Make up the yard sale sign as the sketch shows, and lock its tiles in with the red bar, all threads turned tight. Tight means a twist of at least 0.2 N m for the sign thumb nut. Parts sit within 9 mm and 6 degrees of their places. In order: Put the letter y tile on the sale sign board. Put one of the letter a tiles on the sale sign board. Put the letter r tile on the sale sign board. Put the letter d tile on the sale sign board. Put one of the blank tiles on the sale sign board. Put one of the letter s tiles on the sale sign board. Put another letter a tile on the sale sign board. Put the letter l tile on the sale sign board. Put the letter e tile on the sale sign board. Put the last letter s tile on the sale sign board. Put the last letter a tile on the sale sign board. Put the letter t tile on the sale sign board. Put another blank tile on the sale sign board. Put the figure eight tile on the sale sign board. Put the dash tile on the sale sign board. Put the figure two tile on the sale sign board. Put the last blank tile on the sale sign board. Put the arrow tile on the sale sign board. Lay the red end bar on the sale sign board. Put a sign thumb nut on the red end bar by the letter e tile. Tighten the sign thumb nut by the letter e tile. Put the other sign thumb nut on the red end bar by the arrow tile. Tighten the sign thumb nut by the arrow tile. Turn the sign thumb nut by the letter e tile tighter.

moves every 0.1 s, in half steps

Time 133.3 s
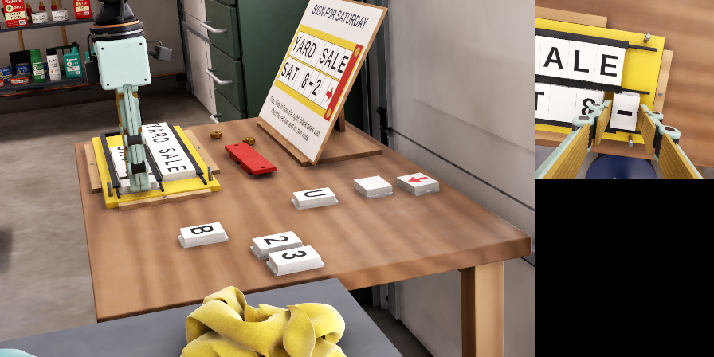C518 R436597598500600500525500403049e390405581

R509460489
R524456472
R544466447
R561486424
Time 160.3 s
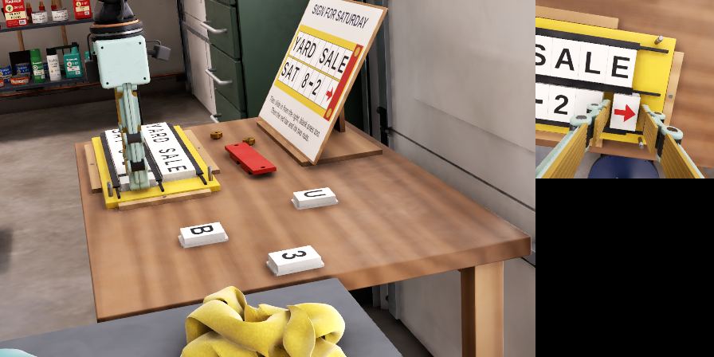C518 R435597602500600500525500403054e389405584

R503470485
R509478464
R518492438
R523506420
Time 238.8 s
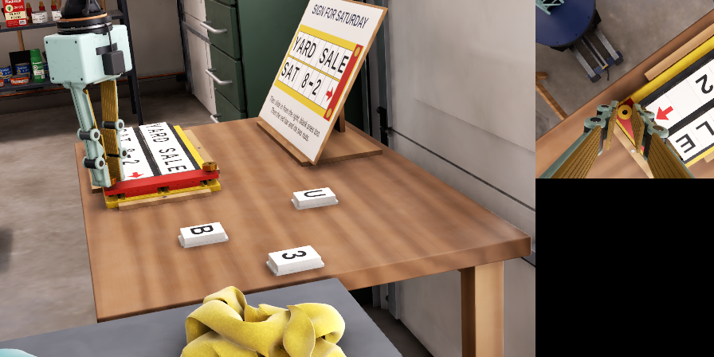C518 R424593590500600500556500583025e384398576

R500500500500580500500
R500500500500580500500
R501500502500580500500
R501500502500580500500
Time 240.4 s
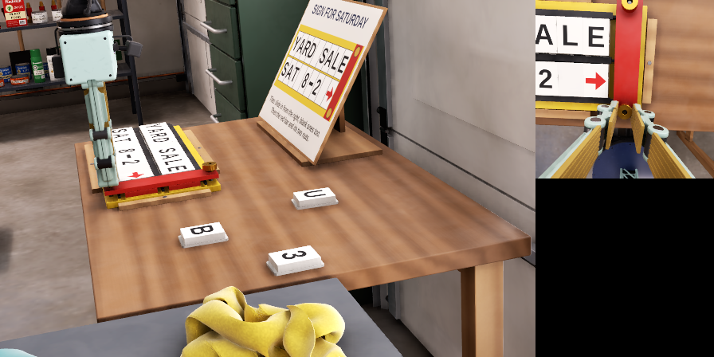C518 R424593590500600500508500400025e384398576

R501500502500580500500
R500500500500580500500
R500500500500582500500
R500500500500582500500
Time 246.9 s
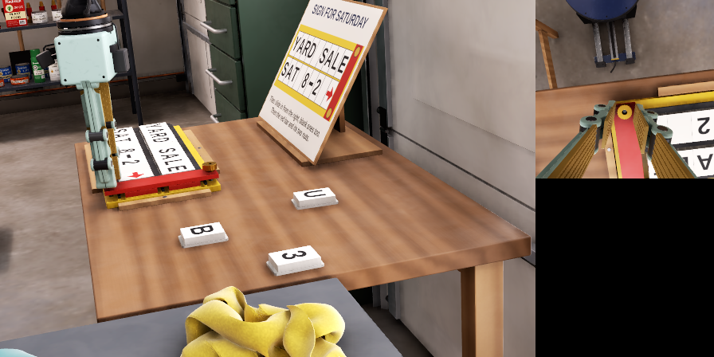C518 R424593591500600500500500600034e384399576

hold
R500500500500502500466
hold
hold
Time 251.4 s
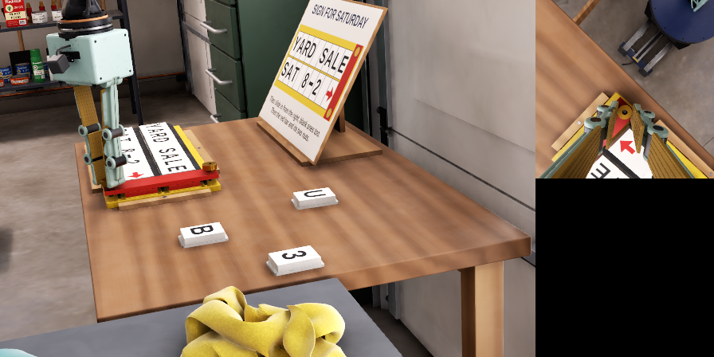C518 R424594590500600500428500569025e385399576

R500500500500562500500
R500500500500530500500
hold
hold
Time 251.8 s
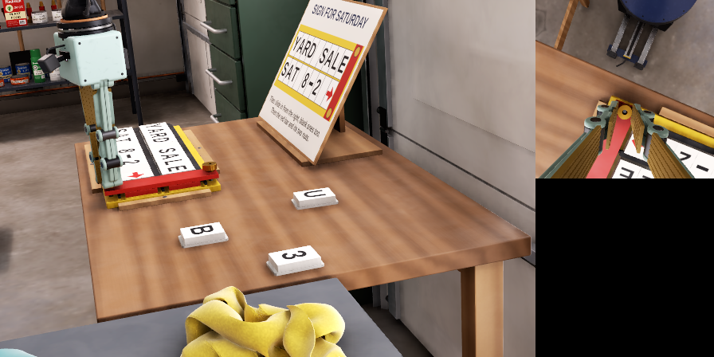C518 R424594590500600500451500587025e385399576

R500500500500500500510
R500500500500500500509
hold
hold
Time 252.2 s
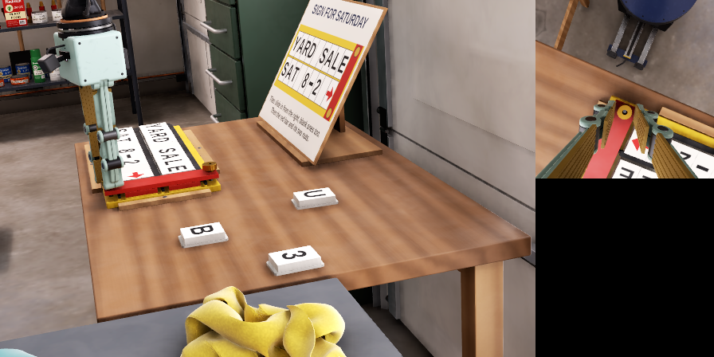C518 R424594590500600500451500587034e385399576

R500500500500494500500
R500500500500466500500
R500500500500436500500
R500500500500422500500
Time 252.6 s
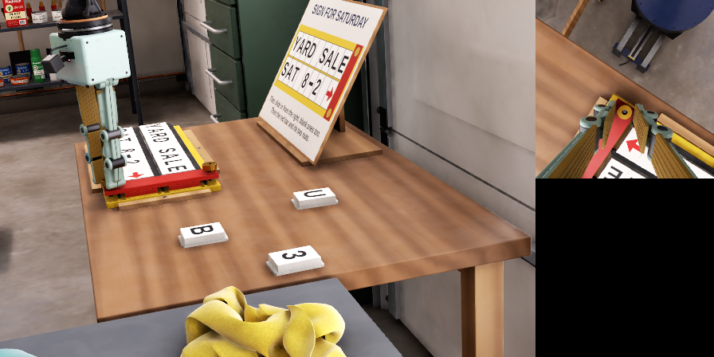C518 R424594590500600500431500572034e385399576

R500500500500418500500
R500500500500418500500
R500500500500420500500
R500500500500420500500
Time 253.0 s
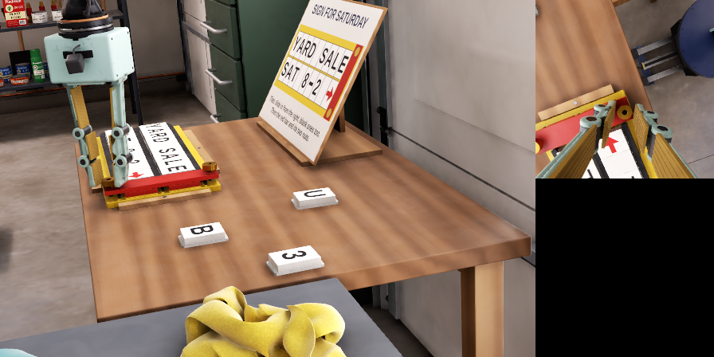C518 R424594590500600500402500519034e385399576

R500500500500420500500
R500502500500420500500
R500502500500420500500
R500500500500420500500
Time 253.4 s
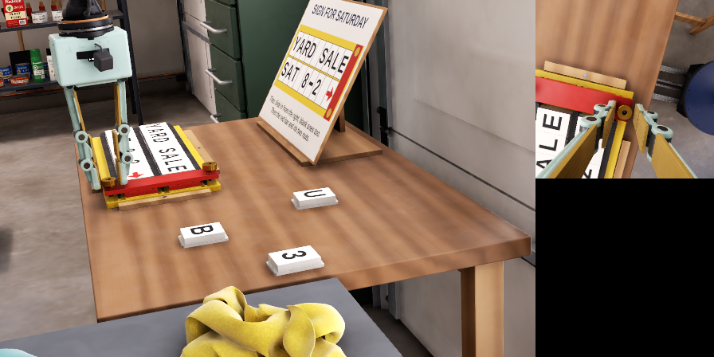C518 R424594590500600500409500459034e385399576

R500500500500420500500
R500500500500420500500
R500500500500420500500
R498500501500420500500
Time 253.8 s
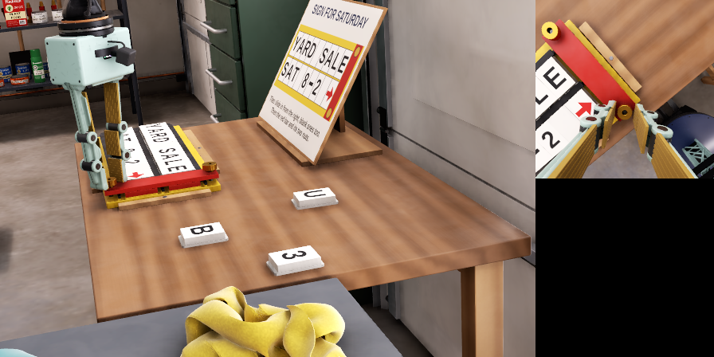C518 R424594590500600500449500414034e385399576

R500500500500420500500
R500502500500418500500
R500500500500420500500
R501500502500420500500
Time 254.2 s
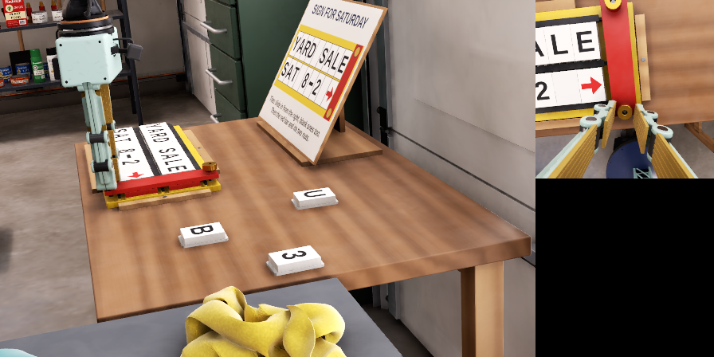C518 R424594591500600500508500400034e385399576

R500500500500420500500
R500502500500420500500
R500500500500420500500
R500500500500420500500
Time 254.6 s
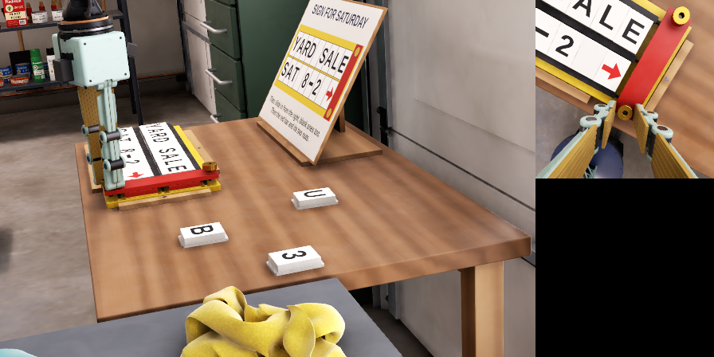C518 R424594591500600500564500423034e385399576

R500500500500420500500
R500502500500420500500
R500500500502420499500
R500500500502420499500
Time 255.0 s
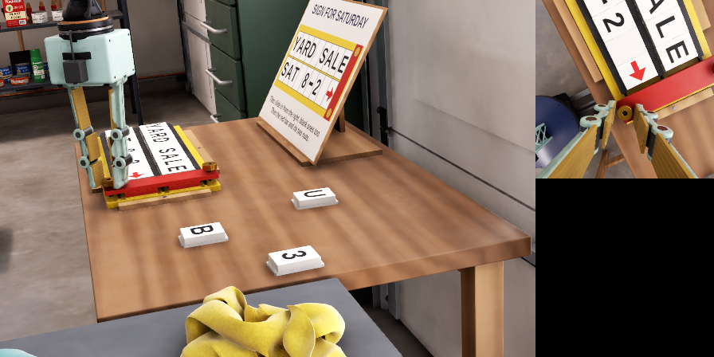C518 R424594591500600500597500474034e385399576

R500500500500444500500
R500500500499478498500
R500500500500496500500
R500500500500500500500
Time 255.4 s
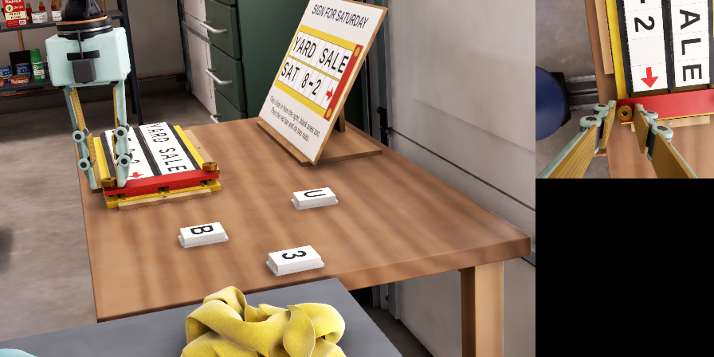C518 R424594591500600500600500500034e385399576

R502502499500502500466
R500500500
R500500500500500500500
hold
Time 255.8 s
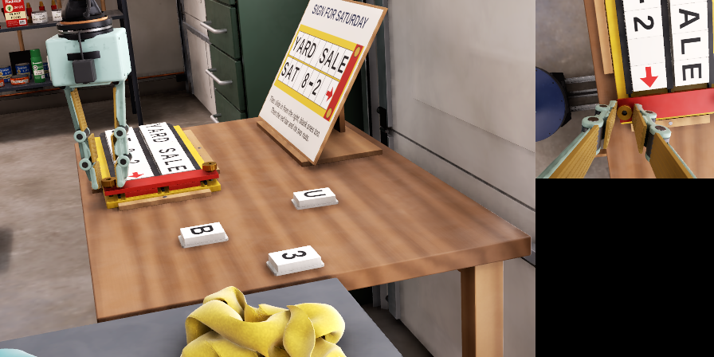C518 R424594590500600500600500500026e385399576

R500500500
hold
R500500500500502500500
R500500500500524500500
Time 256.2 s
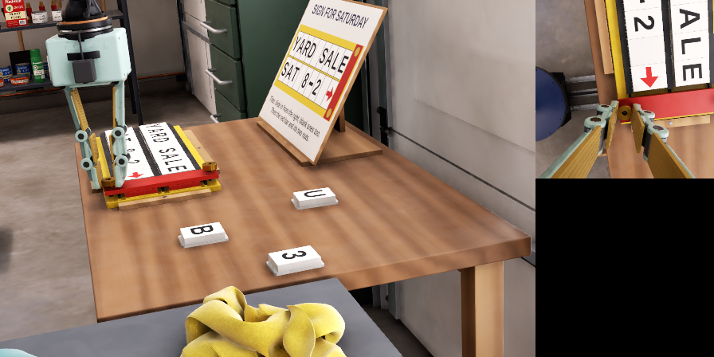C518 R424594590500600500600500499025e385399577

R500500500500556500500
R500500500500576500500
R500500500500580500500
R500500500500578500500
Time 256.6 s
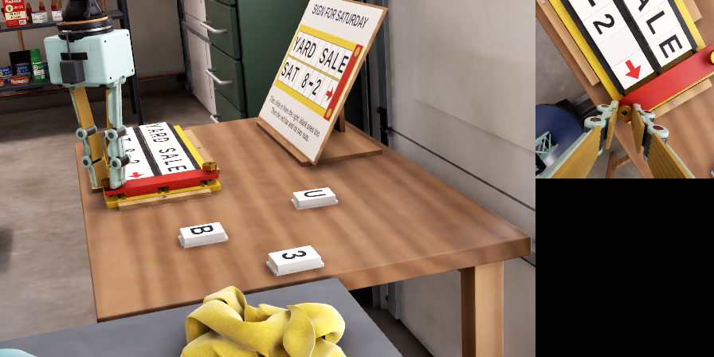C518 R424594590500600500587500451025e385399577

R500500500500578500500
R500500500500580500500
R500500500500580500500
R500500500500580500500
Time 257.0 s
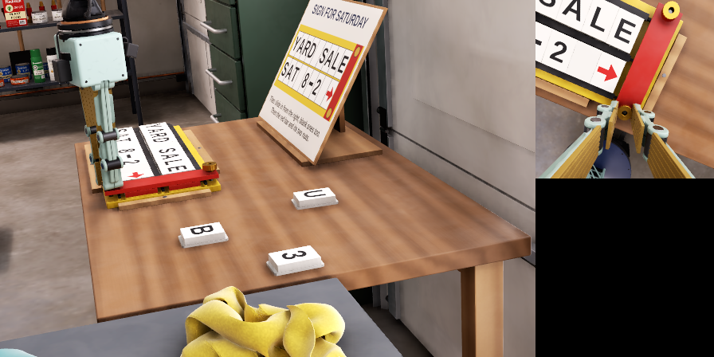C518 R424594590500600500544500410025e385399577

R500500500500580500500
R498500501500578500500
R498500501500578500500
R498500501500580500500
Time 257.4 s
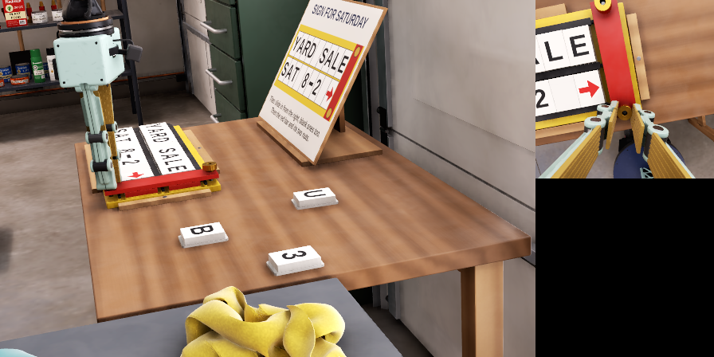C518 R424594590500600500485500401025e385399577

R500500500500580500500
R498500501500582500500
R498500501500584500500
R498500501500584500500
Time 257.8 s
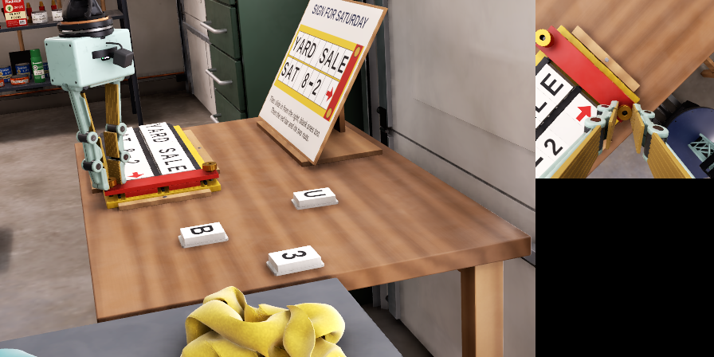C518 R424594590500600499430500428025e385399577

R498500501501584502500
R500500500501584502500
R500500500500584500500
R500500500502584499500
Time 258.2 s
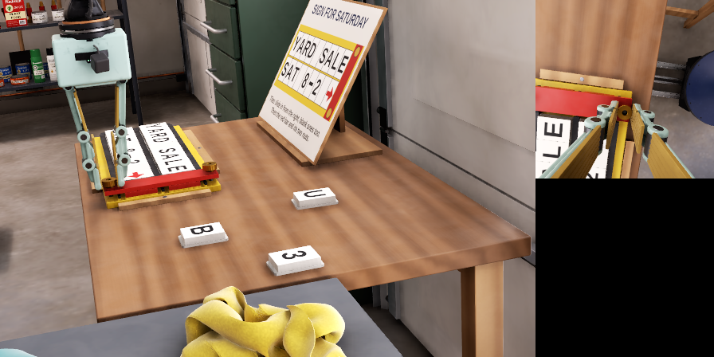C518 R424594591499600500401499483025e385399576

R500500500500578500500
R500500500500548500500
R500500500500516500500
hold
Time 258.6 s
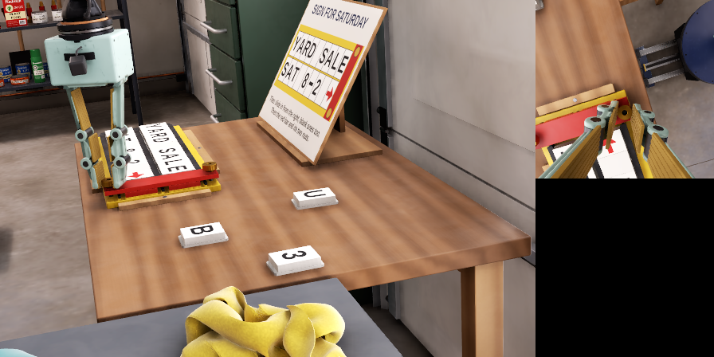C518 R424594591500600500402500520025e385399576

hold
R500498500498522501500
R500498500498542501500
R500500500500532500500
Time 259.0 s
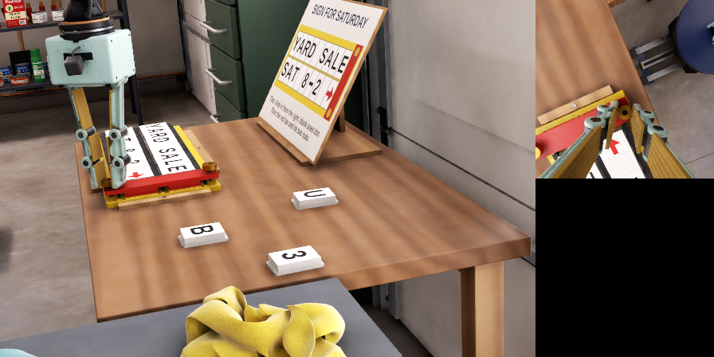C518 R424594591499600500406499534025e385399576

hold
hold
R500500500500526500500
R500500500500546500500
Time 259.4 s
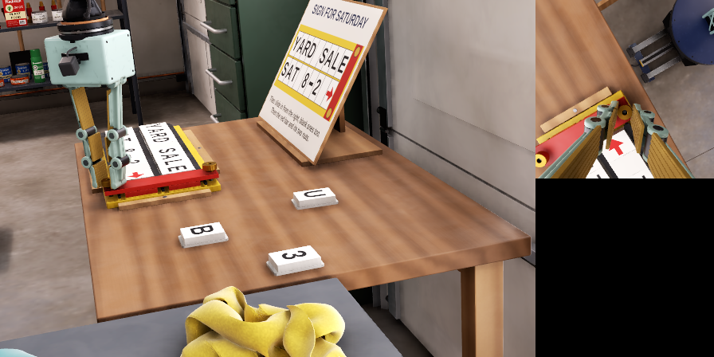C518 R424594591500600500410500544025e385399576

R500500500500534500500
hold
R500498500500504500500
hold
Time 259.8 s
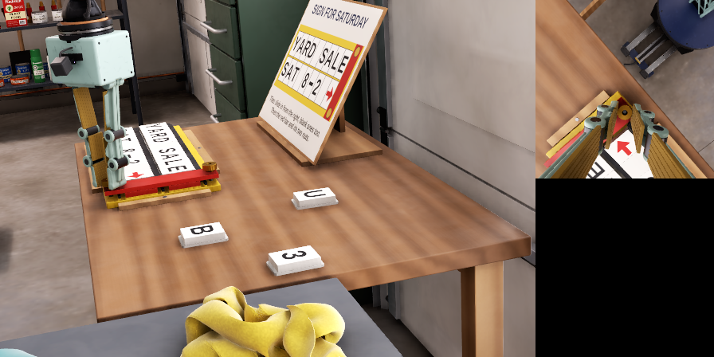C518 R424594591500600500418500557025e385399576

hold
hold
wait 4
R500496500500524500500
R500496500500544500500
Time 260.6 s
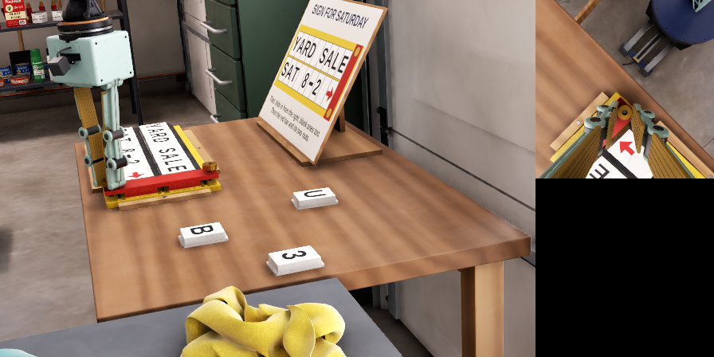C518 R424594590500600500425500567025e385399576

R500498500500534500500
hold
hold
R498498501500500500510
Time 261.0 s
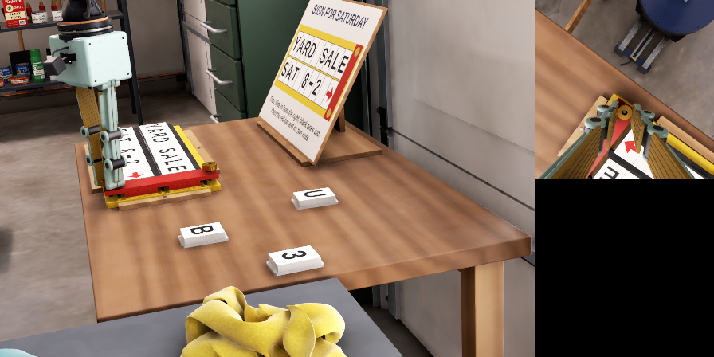C518 R424594590500600500432500573024e385399576

hold
hold
hold
R500500500500494500500
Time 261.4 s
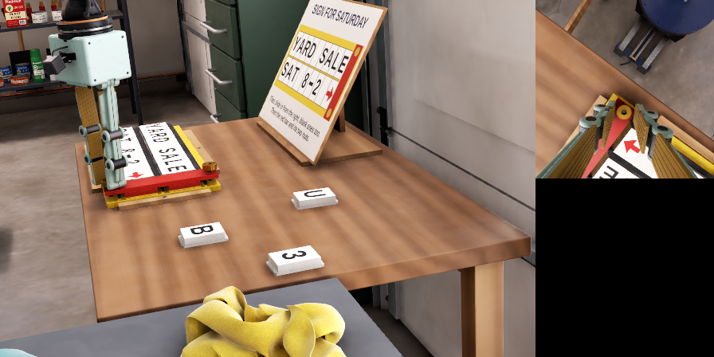C518 R424594591500600500432500573035e385399576

R500500500500466500500
R500500500500434500500
R502500499500420500500
R502500499500418500500
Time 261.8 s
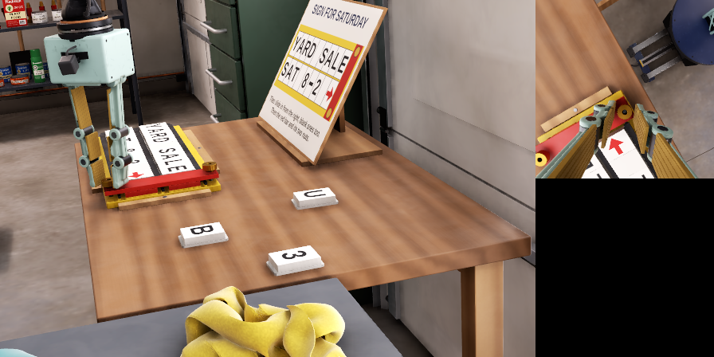C518 R424594591500600500406500533035e385399576

R500500500500418500500
R498500501500416500500
R500500500500416500500
R500500500500418500500
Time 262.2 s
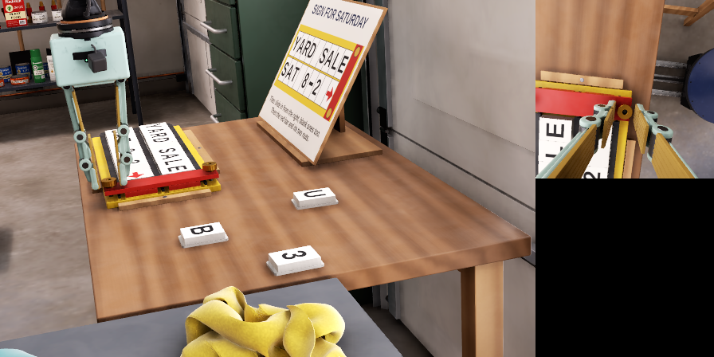C518 R424594591500600500405500470035e385399576

R500500500498418501500
R500500500500424500500
R500500500500454500500
R499500498500484500500
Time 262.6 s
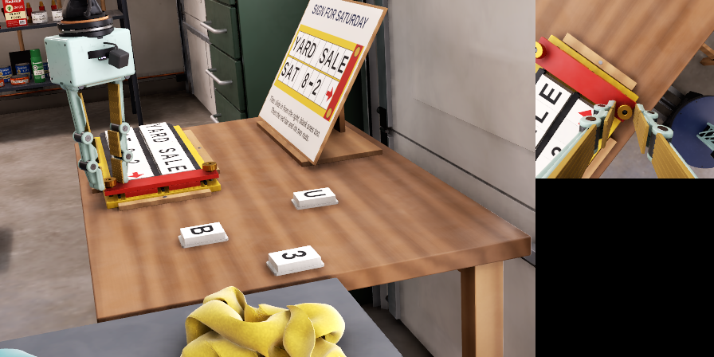C518 R424594591500600500427500432035e385399576

hold
hold
hold
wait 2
R500502500
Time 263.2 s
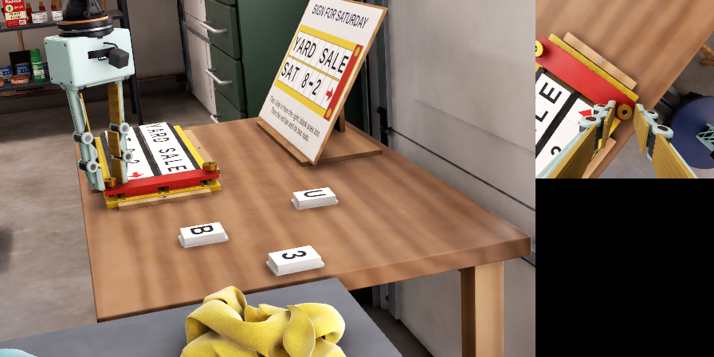C518 R424594591500600500427500432035e385399576

hold
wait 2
R500500500500500500466
hold
hold
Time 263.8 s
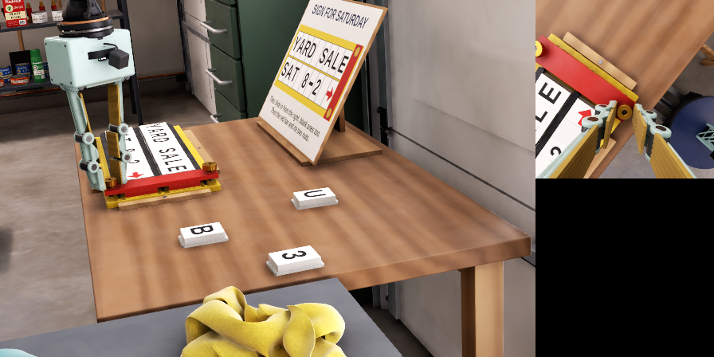C518 R424594591500600500427500432025e385399576

hold
hold
hold
R500500500500506500500
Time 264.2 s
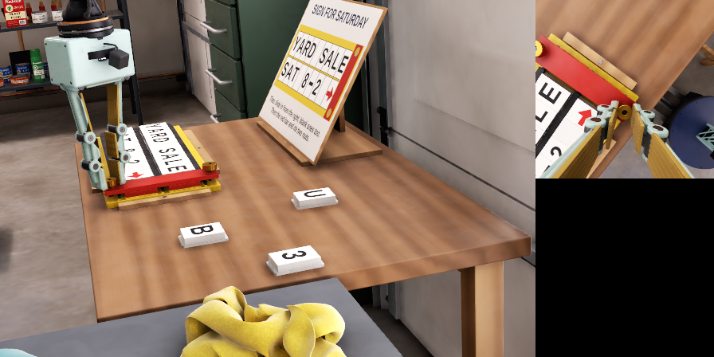C518 R424594591500600500427500432024e385399576

R500500500500534500500
R500500500500566500500
R500500500500584500500
R500500500500586500500
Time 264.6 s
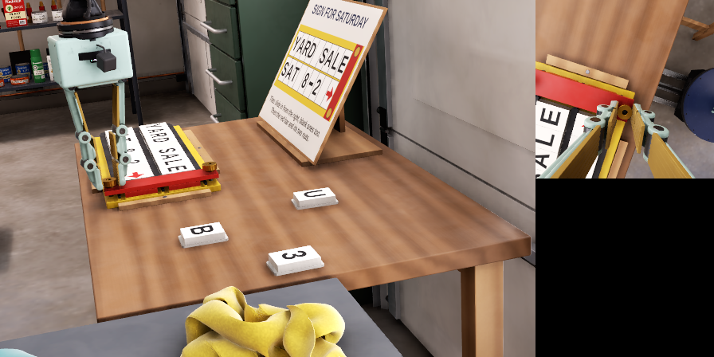C518 R424594591500600500406500467025e385399576

R500500500500584500500
R500500500500582500500
R500500500500584500500
R500498500500584500500
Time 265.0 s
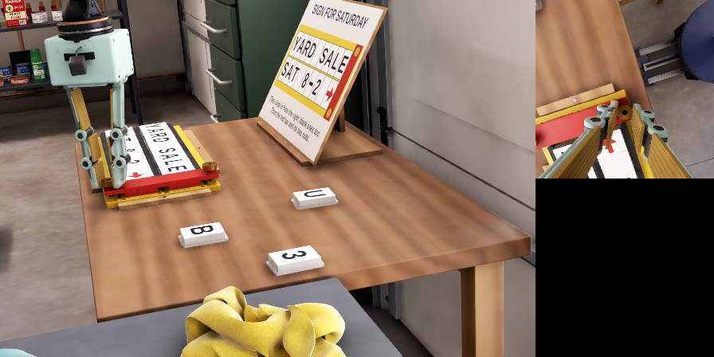C518 R424594591500600500404500528025e385399576

R500498500500562500500
R500500500500528500500
hold
hold
R500500500500502500511
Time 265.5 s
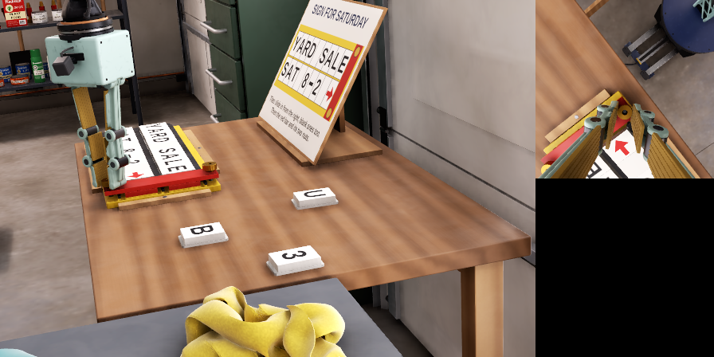C518 R424594591500600500415500553025e385399576

hold
hold
hold
R500494500
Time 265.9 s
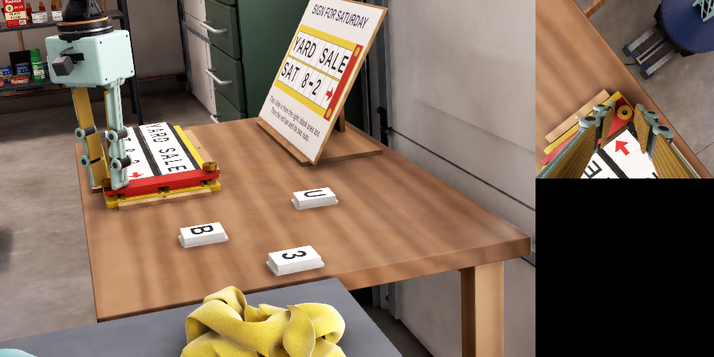C518 R424594591500600500415500553036e385399576

R500478500
R500464500500496500500
R507466502500480500500
R520476504500460500500
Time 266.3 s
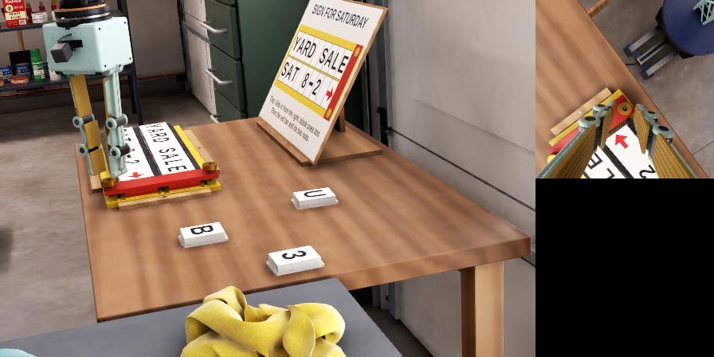C518 R425588591501600500412500548036e381395575

R531490508500440503500
R538498510500426503500
R540502510500418500500
R538500510499416498500
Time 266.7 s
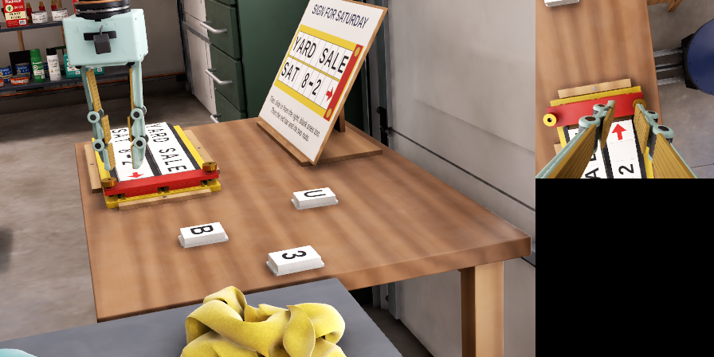C518 R433587593499600500400499497036e383397575

R538500510499418498500
R542500512502418499500
R540500510502418499500
R538500510502418499500
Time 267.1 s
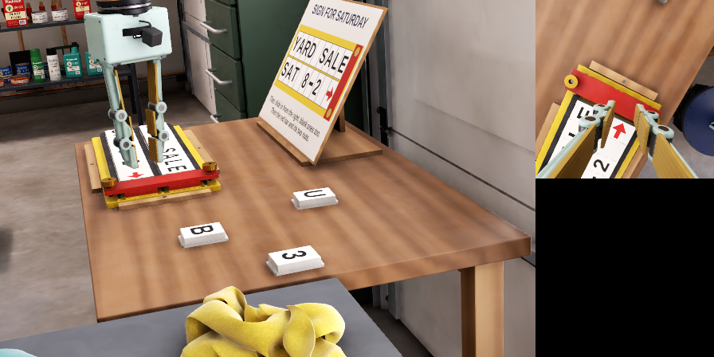C518 R441587595499600500421499439036e386400576

R538500510500418497500
R540500510500418497500
R540500510502418499500
R539502509500420500500
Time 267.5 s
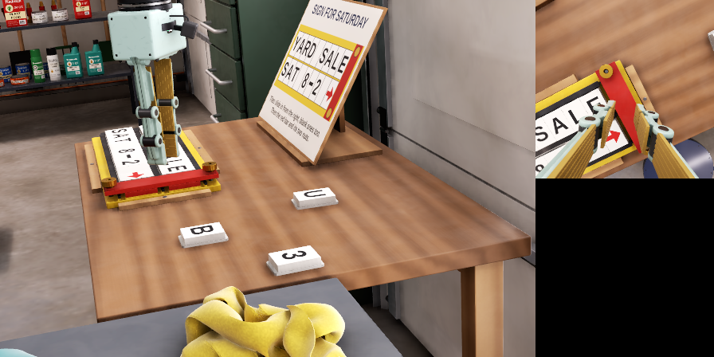C518 R450587597499600500472500404036e390403576

R539500509500420497500
R539500512500418497500
R540500510500418497500
R538502510502420499500
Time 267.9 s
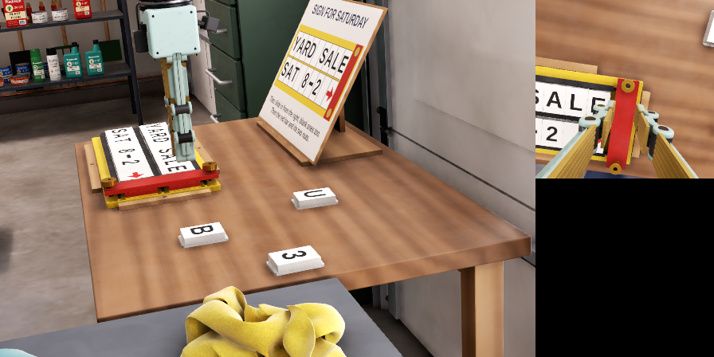C518 R458587599499600499533500406036e393407577

R536500509502422499500
R536500509500428497500
R531502508499436498500
R522506507500454497500
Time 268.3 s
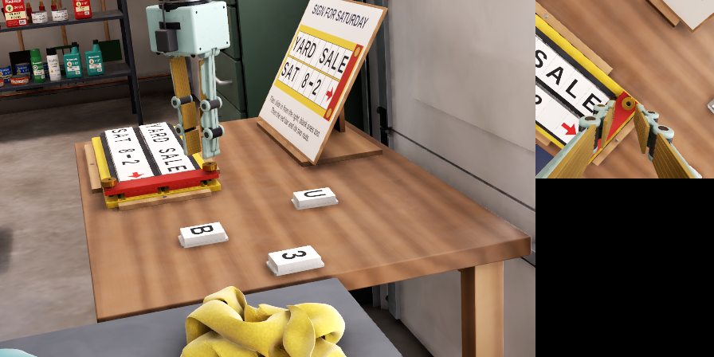C518 R466587601499600499578500437036e396410578

R514514504502472499500
R507526502502486499500
R503534500
R500528500
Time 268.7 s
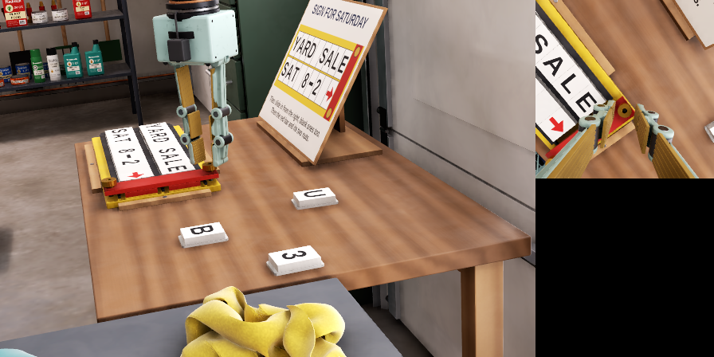C518 R468592602499600500586500448036e400414579

R499516498
hold
hold
hold
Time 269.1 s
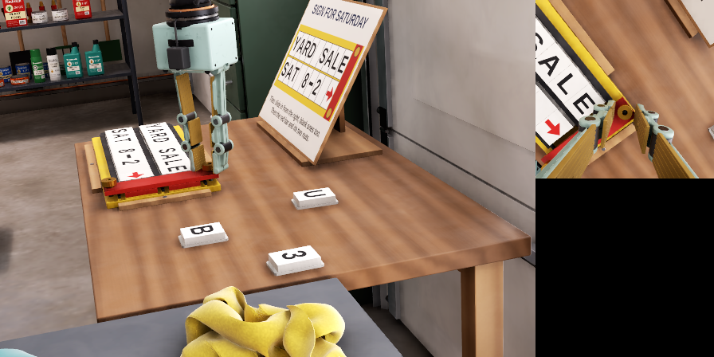C518 R467594601500600500585500448036e401415579

hold
R501500502500500500464
hold
R500500500
hold
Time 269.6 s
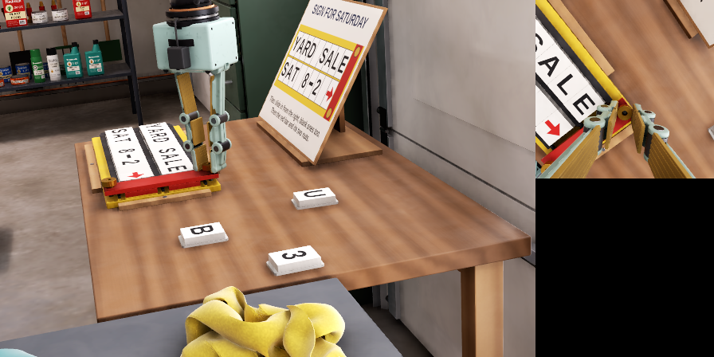C518 R468594602500600500585500448025e401415579

hold
hold
R500500500500510500500
R500500500500542500500
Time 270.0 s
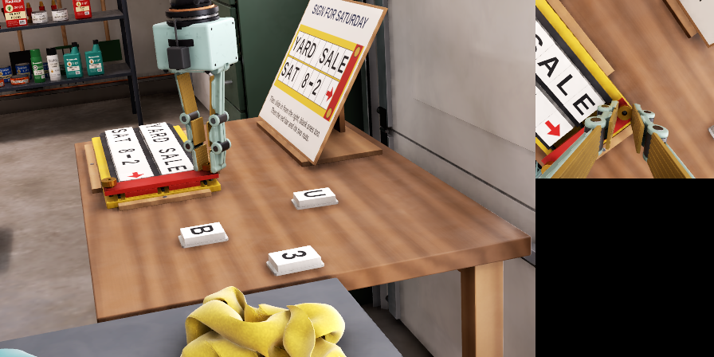C518 R468594602500600500584500446024e401415579

R500500500500568500500
R500500500500578500500
R500500500500580500500
R500500500500580500500
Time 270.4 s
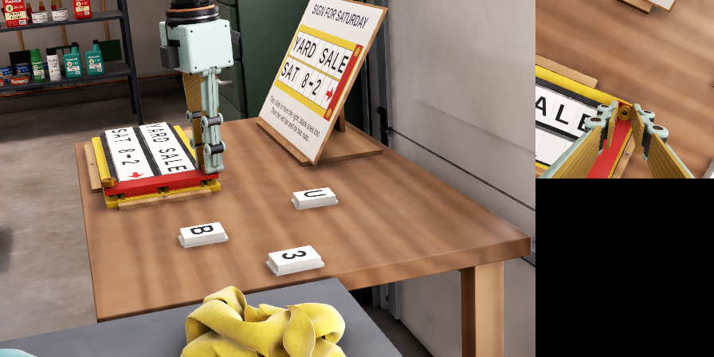C518 R468594602500600500543500410024e401415579

R500500500500580500500
R500500500500580500500
R500500500500580500500
R498500501500580500500
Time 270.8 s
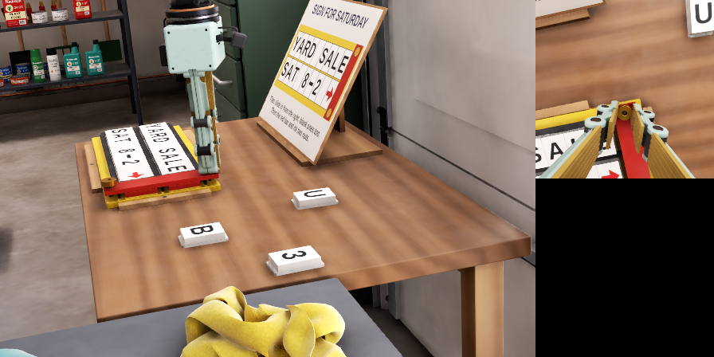C518 R468594601500600500483500401024e401415579

R498500501500580500500
R498500501500580500500
R500500500501580502500
R500500500501580502500
